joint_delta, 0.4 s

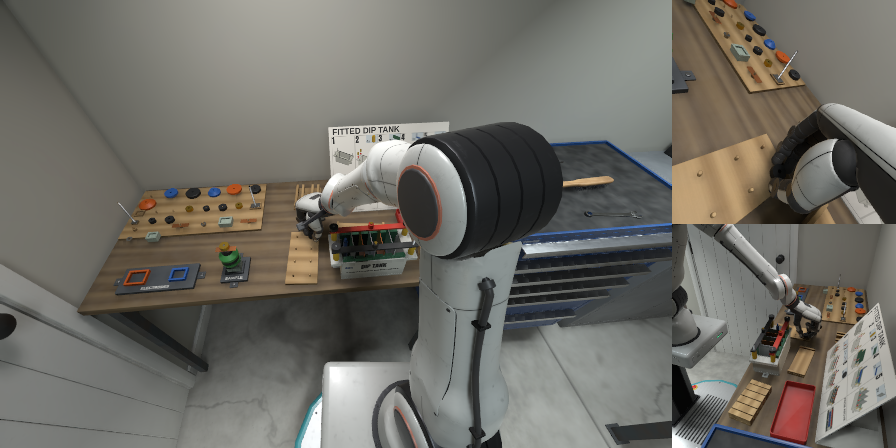R joints -19 16 120 48 15 -69, 580 239 31, -1 0 -100, 82 58 -1, 16, tips 21 47 177, 34 85 178, 9 83 178, -14 57 92, -30 56 83. Torso joints 496. Base. Camera 19 157 710, 66 0 -75, 1 -100 0

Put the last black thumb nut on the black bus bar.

R500467494383533602484t503525492i498487496m499488495r500500493l501501495 B500500500
